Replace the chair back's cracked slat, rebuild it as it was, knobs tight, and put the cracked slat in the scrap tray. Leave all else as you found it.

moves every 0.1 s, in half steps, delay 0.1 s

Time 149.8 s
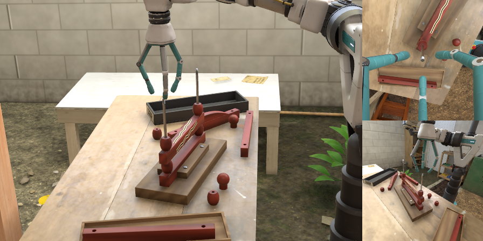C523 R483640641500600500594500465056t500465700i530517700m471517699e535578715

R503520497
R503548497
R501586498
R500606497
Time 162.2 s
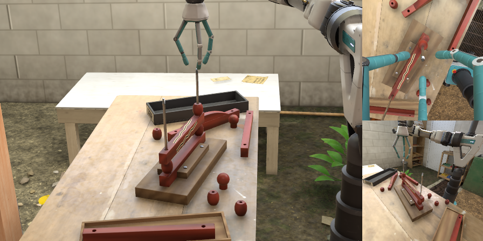C523 R508640708500600500594500465056t500466699i530517700m470517700e583588757

R503584500
R503606500e516530509
R504620498e515528507
R504620498
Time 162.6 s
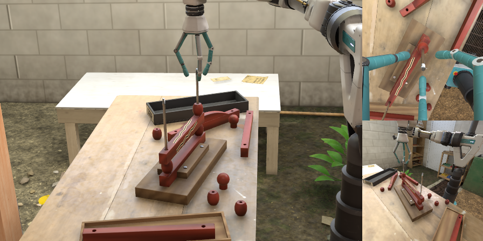C523 R508650709500600500594500465056t500466699i530517700m470517700e585592757

R504608498
R504592498
R501570498
R503554497
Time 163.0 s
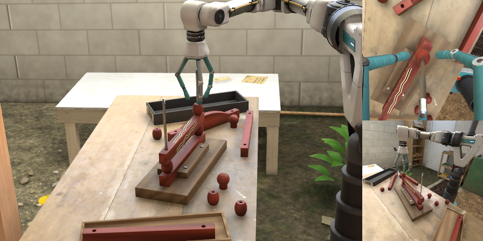C523 R508673709500600500594500465056t500466699i530517700m470517700e585596758

R501532498
hold
hold
Rt500502500i497499500m503498500
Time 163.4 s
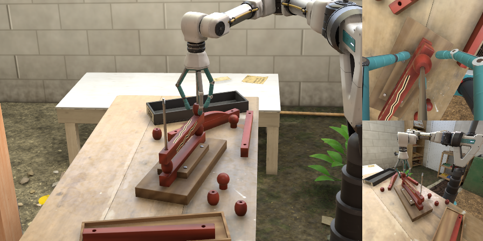C523 R508680709500600500594500465056t500466699i530517700m470517700e585598758

R503496497t500508500i493496500m508496500
Rt500511500i489494500m511494500
Rt500511500i490494500m511494500
Rt500511500i490494500m509494500
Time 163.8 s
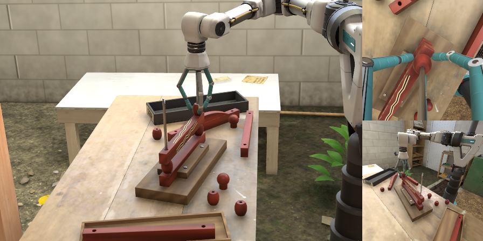C523 R508680709500600500594500465036t500476699i521512700m479512700e585598758

Rt500510497i487493495m513492495
Rt500523491i469482486m531482485
Rt500536483i454473473m546473473
Rt500537483m546473473
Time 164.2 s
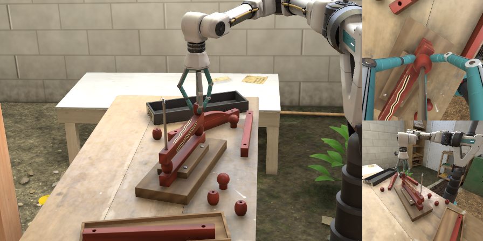C523 R508680709500600500594500465030t500479699i519511699m482511699e585598758

Ri454473474
Rt500535485i455472474
Rm546474474
hold
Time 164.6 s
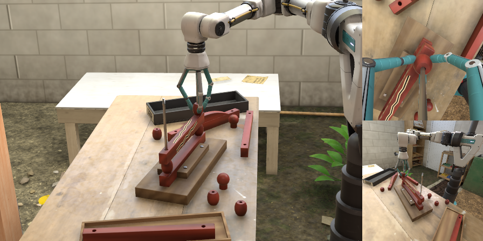C523 R508680709500600500594500465028t500480697i518511699m482510699e585598758

hold
R503472497
R503446497
R503416497
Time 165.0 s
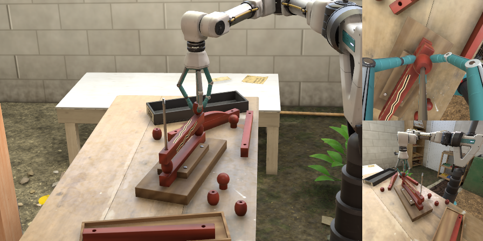C523 R508678709500600500594500465028t500480697i518511699m483511699e585598758

R504400498
R504392498e502472501
R503388497e497472497
R503388497e494470495
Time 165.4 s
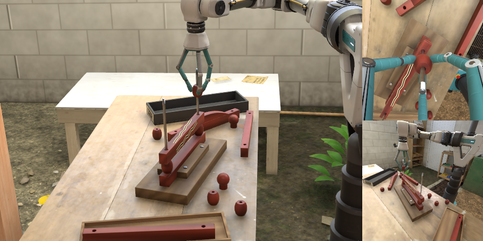C523 R508661709499600500594500465028t500480697i518511699m482510699e586595758

R503388497e492468494
R503390497
R504394501t500535486i455471474
R512408510
